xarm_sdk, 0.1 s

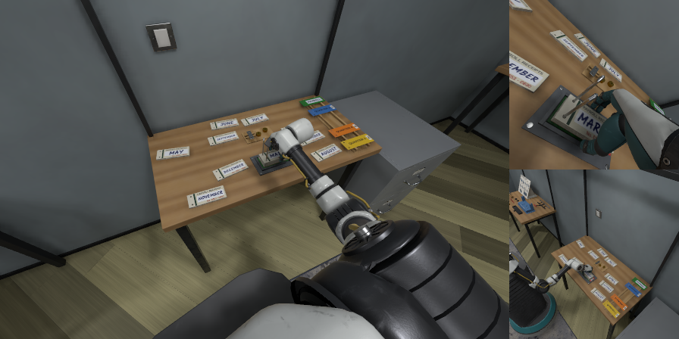R 516 -476 41, 0 -3 -100, 98 -18 0, 64, tips 14 7 125, 24 86 125, 6 86 125, -10 42 57, -22 41 53. Base. Head -34 49. Camera 70 -49 662, 52 -37 -77, -56 -83 1
arm.set_servo_cartesian([515.9, -476.3, 41.1, 179.8, 2.0, 79.5])
arm.set_gripper_position(563)
arm.move_thumb(14.3, 7.3, 124.5)
arm.move_index(23.9, 86.0, 125.2)
arm.move_middle(6.3, 85.8, 125.5)
arm.move_ring(-10.1, 42.0, 57.5)
arm.move_little(-21.7, 40.5, 52.6)
base.move(0.0, 0.0, 0.0)
head.move(-34.3, 48.6)

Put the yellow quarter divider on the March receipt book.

arm.set_servo_cartesian([515.8, -476.6, 43.7, 179.8, 2.0, 79.5])
arm.set_gripper_position(568)
arm.move_thumb(15.3, 6.9, 124.5)
arm.move_index(23.8, 86.5, 125.2)
arm.move_middle(6.3, 86.3, 125.5)
arm.move_ring(-10.2, 41.0, 61.4)
arm.move_little(-20.9, 39.2, 57.5)
head.move(-34.2, 48.6)
